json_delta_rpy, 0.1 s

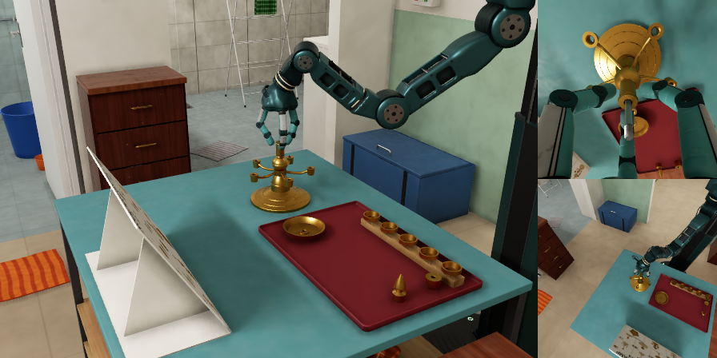R 634 -50 175, 0 1 -100, -89 46 1, 34, tips 0 -24 152, 22 13 152, -22 13 152. Base. Camera 809 1338 677, -9 -91 -40, -99 11 -1

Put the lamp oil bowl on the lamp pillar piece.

{"arm": {"position": {"x": -0.4, "y": 0.2, "z": 11.6}, "grip": 0.24, "thumb": {"thumb_x": 0.0, "thumb_y": -2.0, "thumb_z": 0.0}, "index": {"index_x": 1.3, "index_y": 1.1, "index_z": 0.0}, "middle": {"middle_x": -1.7, "middle_y": 1.0, "middle_z": -0.1}}}
